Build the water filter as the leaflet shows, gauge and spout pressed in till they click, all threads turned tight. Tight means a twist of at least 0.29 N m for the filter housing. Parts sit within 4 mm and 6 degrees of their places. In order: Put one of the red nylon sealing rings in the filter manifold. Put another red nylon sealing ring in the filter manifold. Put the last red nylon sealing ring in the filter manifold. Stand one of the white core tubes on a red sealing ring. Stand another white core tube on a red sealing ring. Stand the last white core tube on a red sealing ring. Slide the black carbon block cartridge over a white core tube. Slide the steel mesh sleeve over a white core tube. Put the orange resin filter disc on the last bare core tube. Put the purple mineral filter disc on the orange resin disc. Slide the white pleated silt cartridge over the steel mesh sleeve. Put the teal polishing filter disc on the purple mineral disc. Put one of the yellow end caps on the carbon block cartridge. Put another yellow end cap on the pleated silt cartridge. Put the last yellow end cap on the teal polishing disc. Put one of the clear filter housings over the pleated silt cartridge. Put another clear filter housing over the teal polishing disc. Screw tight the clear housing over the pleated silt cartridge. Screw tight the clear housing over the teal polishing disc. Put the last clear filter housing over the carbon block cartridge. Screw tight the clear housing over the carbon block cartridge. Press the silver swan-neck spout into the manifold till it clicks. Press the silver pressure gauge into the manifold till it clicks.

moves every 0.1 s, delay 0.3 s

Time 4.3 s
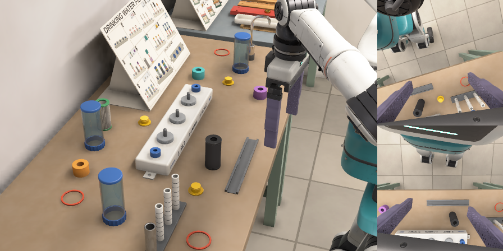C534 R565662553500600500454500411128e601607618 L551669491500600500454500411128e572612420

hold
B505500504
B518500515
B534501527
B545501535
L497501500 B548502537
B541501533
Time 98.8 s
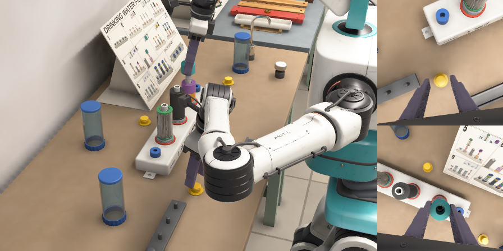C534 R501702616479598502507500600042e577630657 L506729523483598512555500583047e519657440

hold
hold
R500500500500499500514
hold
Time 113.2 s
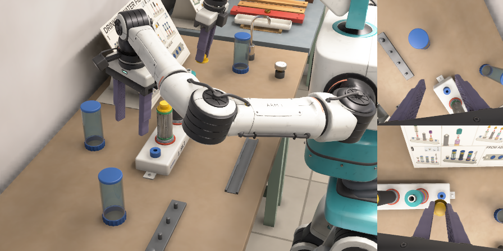C534 R511697629482598509544500590025e588631664 L466690522494600505420492560069e510639459

R489513486500495501500 L485507466499464497500
R496518495 L489513474498471498500
R500513500 L494521484498484499500
R500504501499500500500 L496526491499495500500
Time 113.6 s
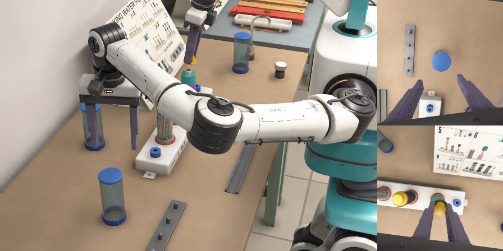C534 R502693617481598507532499595025e577627655 L458691504499600502400499500079e512641454

L498518495
hold
hold
hold
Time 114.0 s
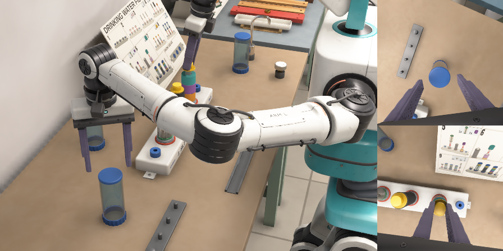C534 R502698616480598506532500595025e576629655 L456700497500600500402500479079e513644451

L500500501
hold
R500500500
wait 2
R500501500
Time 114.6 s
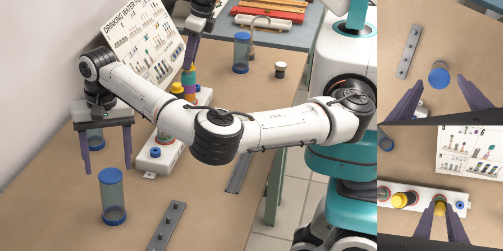C534 R502697616480598506532500595025e576629655 L456701498500600500402500480079e513645451

R499502500
R499504500
R500505500
R500505500
R500504500
R500503500
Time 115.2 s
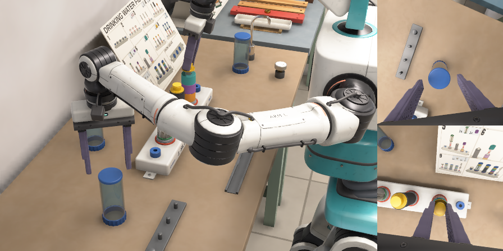C534 R501698616480598506532500595025e576629655 L456701498500600500402500480079e513645451

hold
hold
hold
L501511500
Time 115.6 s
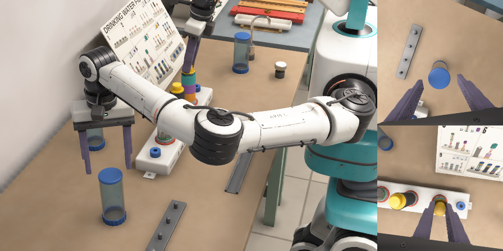C534 R501700616480598506532500595025e576630655 L456701498500600500402500480079e513645451

L501522500
L501527499e501507496
L501525499
R501503500 L501518500
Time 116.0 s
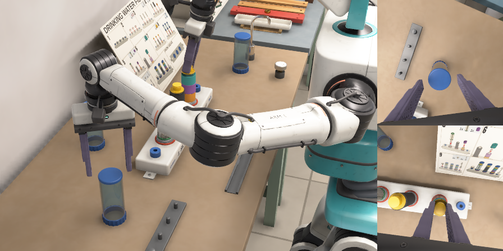C534 R501700616480598506532500595025e576630656 L456704498500600500402500480079e513645450

R501506500500500500513 L501511500500500500460
R500505500 L500505500500500500460
L500502499500500500460
L500500500500500500460
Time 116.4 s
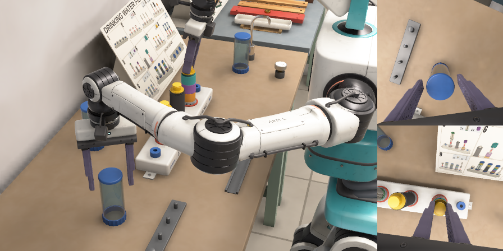C534 R502701616480598506532500595025e576630656 L456713498500600500402500480079e513649449

L500500500500500500460
L500500500500500500490
R500498500 L500497500500500500490
R500484500 L500485501500500500490
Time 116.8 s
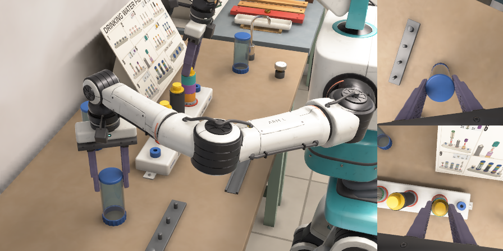C534 R501702616480598506532500595038e576631656 L456714497500600500402500480056e513649449

R502470502500499500503 L501470505
R508468511501493499500 L506463515500503500500
R514474522503486498509 L511464526500506500500
R521486533504477496500 L515469536500507500500
R526497540504470494505 L517474540500507500500
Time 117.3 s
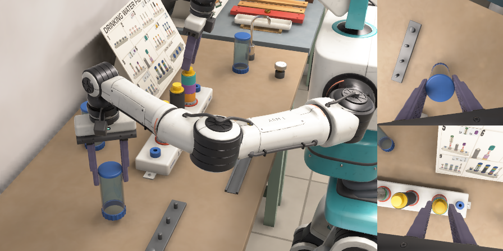C534 R502695616480598506531500595038e577629655 L456708498500600500402500480056e513647450

R529502543504467494500e531509521 L518477542500508500500
R529503543504467494506e533509519 L517477542500508500500
R529502543503468495500 L517477542500508500500
R529502544503468495505 L517477542500508499500e498482530
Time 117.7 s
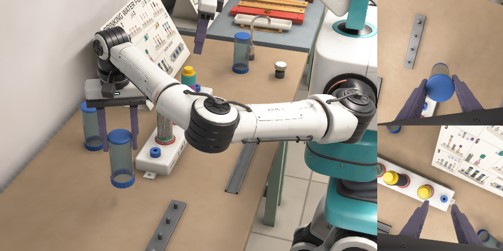C534 R510688630484598505499494600052e587629662 L462694512500600500401500490056e511641457

R529502544503467495500 L517477543501508499500e501477531
R529502544502467495506 L517476542501508500500e503477532
R529502544502467495500 L517476541500508501500e505476534
R529502544502467495505 L517477542500508500500e507479536
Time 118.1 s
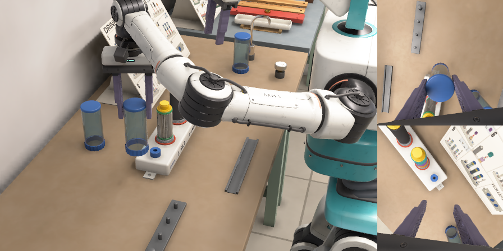C534 R523689649489599503451492587063e602634670 L470684531500600499400500502056e509634470

R529502544501468496500 L517477542501508500500
R528503542501468496505 L517480541501508500500
R525508537501470496500 L515495536500507500500
R520515530500475497500 L512512528500506501500
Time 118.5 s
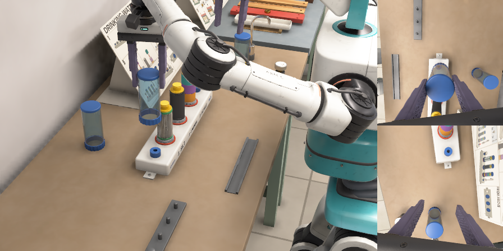C534 R536690668494600501415495552074e613639674 L478673550500600500401500515056e511624485

R512522518500485498500 L506522516
R505525509 L502522505
R502516502 L499514499
R501505500
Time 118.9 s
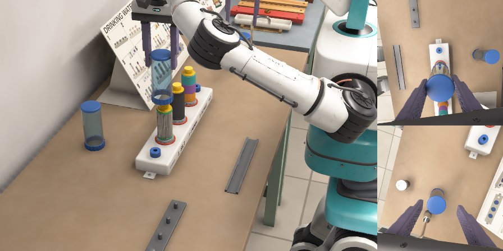C534 R547694685499600499401499510079e621644675 L485671565500600499403500525056e513623499

hold
hold
hold
R499500500
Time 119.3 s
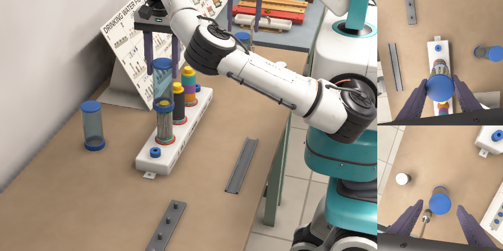C534 R549701687500600500400500506079e622646675 L485677567500600500403500526056e512625498

hold
L500499499
hold
hold
hold
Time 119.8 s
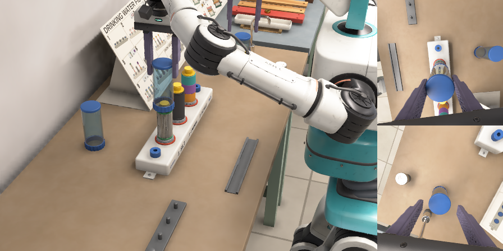C534 R549701687500600500400500506079e622646675 L485677567500600500403500526056e512625498

L501501500
L502503499
L501506499
L500509500
L500511500
L500511500
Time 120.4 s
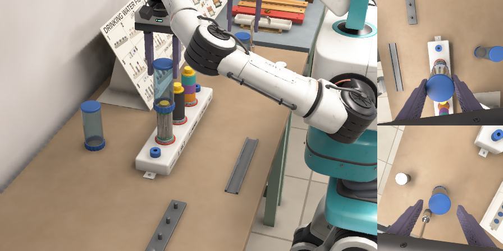C534 R549701687500600500400500506079e622646675 L485678566500600500403500526056e512625497

L500507500
hold
hold
hold
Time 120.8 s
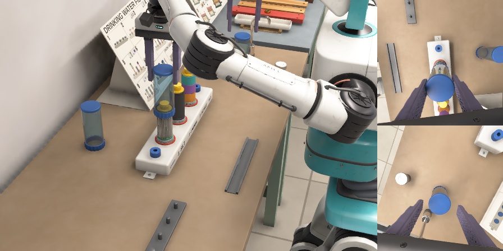C534 R549701687500600500400500506079e622646675 L485682566500600500403500526056e511627496

L501514500
L500530500
L499537499
L500536500
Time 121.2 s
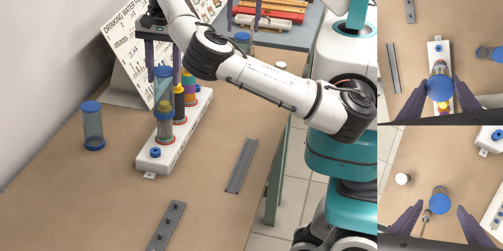C534 R549701687500600500400500506079e622646675 L485683566499600500403499526056e511628496

L501527500
L500517500
L500507500
hold
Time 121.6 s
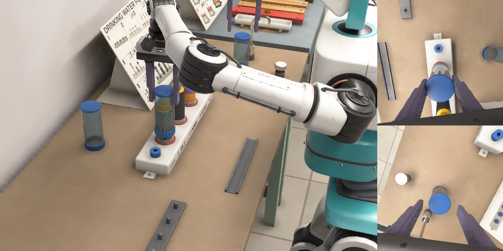C534 R549701687500600500400500506079e622646675 L485699566500600500403500526056e508634494

hold
R501511500
R501522500
R501526500
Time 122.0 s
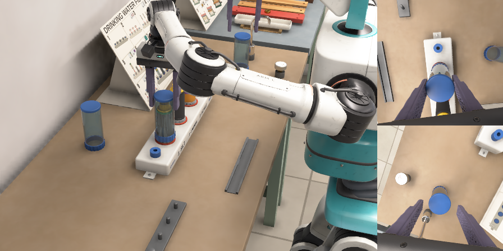C534 R549701687500600500400500506079e622646675 L485702566500600500403500526056e508636494

R500524499
R500518499
R500510500e500499500
R500504500
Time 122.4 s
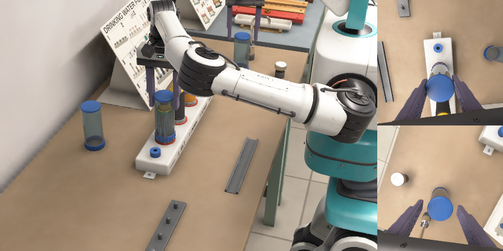C534 R549710687500600500400500506079e623648676 L485702566500600500403500526056e508636494

hold
hold
R501500500500500500460
R500500499500500500460
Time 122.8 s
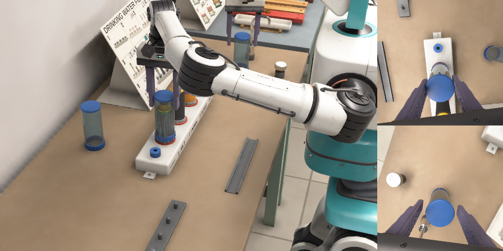C534 R549714687500600500400500506079e623649676 L485702566500600500403500526056e508636494

R500500499500500500460
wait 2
R500500500500500500460
R500500500500500500490
R500500500500500500490
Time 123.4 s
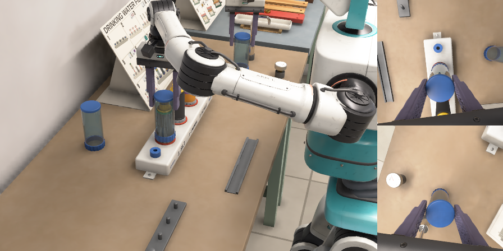C534 R549714687500600500400500506056e624649676 L485702566500600500403500526056e508636494

R500497500500500500490
R499485499
R497471496
R492465487500497500500
R485466478500494500500
R480472469500492499500
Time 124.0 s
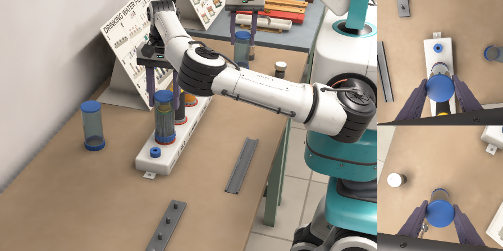C534 R549712687500600500400500506056e623648676 L485702566500600500403500526056e508636494

R476476463500491499500e475483495
R475479461500491500500
R475479461500491500500
R475479462500490500500
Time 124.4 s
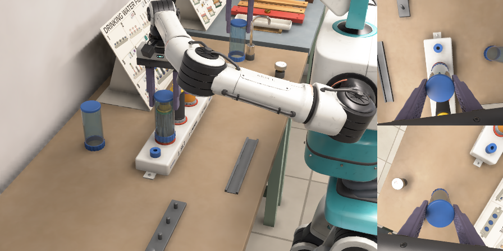C534 R543697678500600500400500498056e617644675 L485702566500600500403500526056e508636494

R474479462500491501500
R474479461500491501500
R475479461499491500500e470484484
R475479462499490500500e470482481
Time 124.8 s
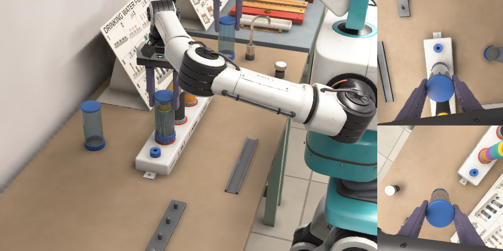C534 R532688661501600500401501484056e604637671 L485702566500600500403500526056e508636494

R475479462500490501500
R475479461500491501500
R474479461500491500500
R475480461500490500500
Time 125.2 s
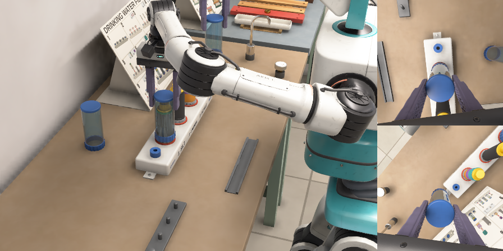C534 R520679644501600500405501470056e590629664 L485702566500600500403500526056e508636494

R476483463500490501500
R479498469500492501500
R484515476500495500500
R491523487
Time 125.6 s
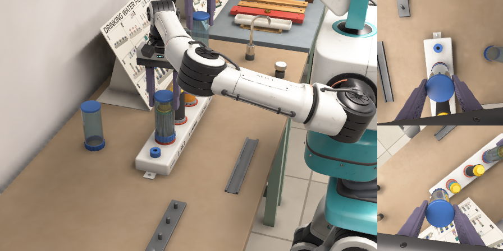C534 R509670627501600500410501456056e576624652 L485702566500600500403500526056e508636494

R497522496
R501513500e503503505
R501504500
hold
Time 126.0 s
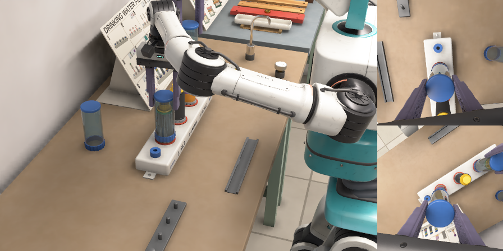C534 R502674616501600500414501449056e568625645 L485702566500600500403500526056e508636494

hold
R500500500
R500501499
R500505499
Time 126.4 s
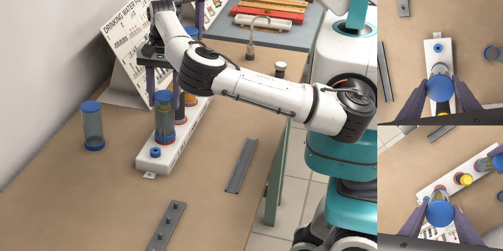C534 R502677616500600500414500449056e569626647 L485702566500600500403500526056e508636494

R500509500
R501511500
R501511499
R500507500
hold
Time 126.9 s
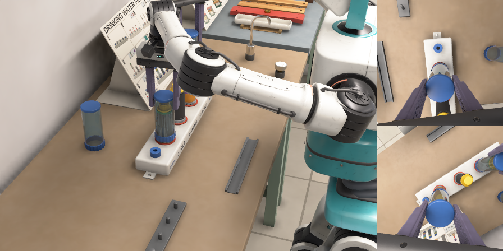C534 R502680616500600500414500449056e569627647 L485702566500600500403500526056e508636494

hold
hold
hold
hold
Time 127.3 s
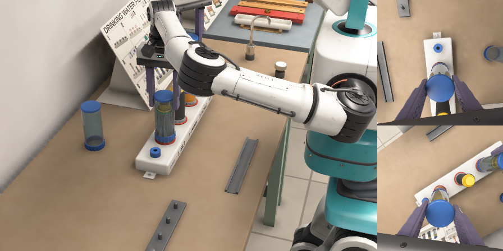C534 R502683616501600500414500449056e569628648 L485702566500600500403500526056e508636494

R501499499
hold
R500499500
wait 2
R500515499
R500530499
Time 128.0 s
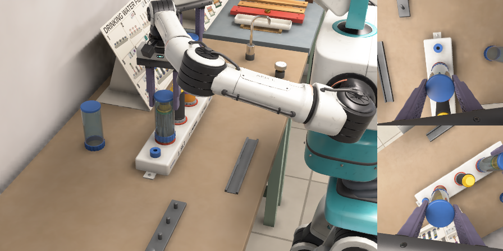C534 R502683616500600500414500449056e569628648 L485702566500600500403500526056e508636494

R500537500
R500536500
R501527500
R501516500
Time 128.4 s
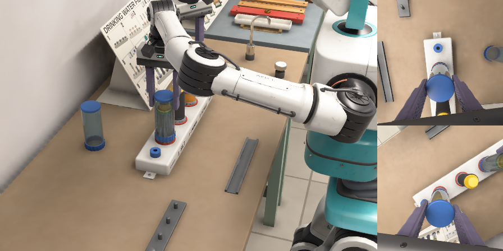C534 R502691616501600500414501449056e569631649 L485702566500600500403500526056e508636494

R500507500500500501500
hold
hold
R500500499500523500500e501495499 L500502499500523500500
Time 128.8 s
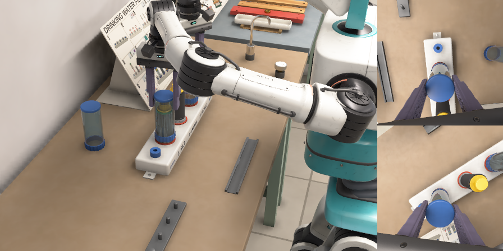C534 R502702616500600500414500449056e568636651 L485702566500600500403500526056e508636494

R500501499500546500500 L500502499500547500500
R500501499500554500500 L500502498500555500500
R500501500500554500500 L500502499500555500500
R500501500500554500500e501493498 L500502499500555500500
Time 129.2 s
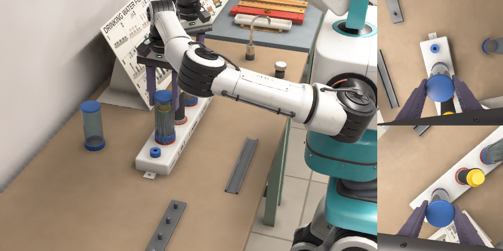C534 R502702616500600500404500471055e568636651 L485702566500600500412500548056e507636494

R500500500500555500500 L500502499500555500500
R500500500500555500500 L500501498500555500500
R500500500500555500500 L499501499500555500500
R500500501500555500500 L499501499500556500500
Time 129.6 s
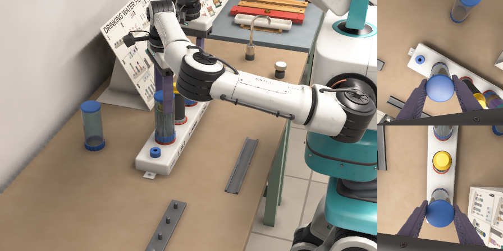C534 R502702616500600500414500551055e569633651 L485702566500600500476500597056e507639494

R500500501500555500500e501491497 L499501499500556500500
R500500501500554500500 L499501499500555500500
R500500501500554500500 L499501499500555500500
R501500501500555500500 L499501499500555500500
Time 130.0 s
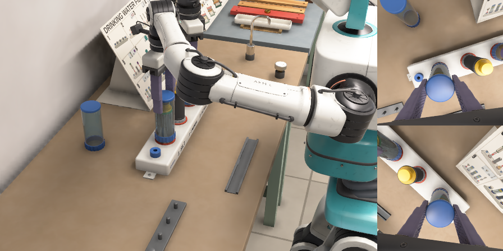C534 R502702616500600500480500598055e569631650 L485702567500600500556500583056e506641495

R501500501500555500500e502491497 L499501499500555500500
R501500501500555500500 L499501500500555500500
R501500501500555500500 L499501500500555500500
R501500501500554500500 L499501500500556500500
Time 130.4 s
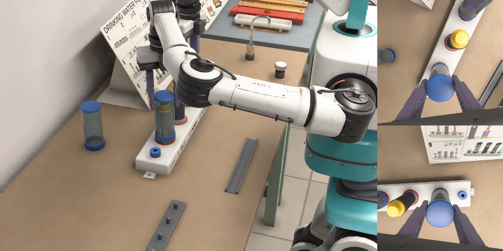C534 R502702616500600500559500581055e570628649 L485702567500600500599500515056e506642495

R501500501500554500500e502489495 L499501500500556500500
R501500500500555500500 L500501500500555500500
R502500500500551500500 L500501500500551500500
R502500500500532500500 L500501500500532500500
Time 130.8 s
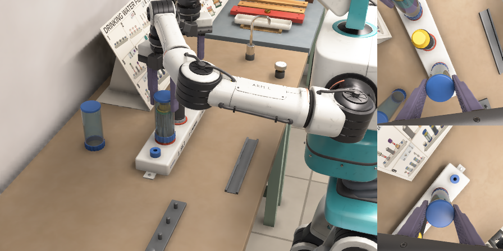C534 R502702616500600500599500511055e570624647 L485702567500600500577500436056e506644495

L500501500500512500500
hold
hold
R501500500500500500510 L500501500500500500510
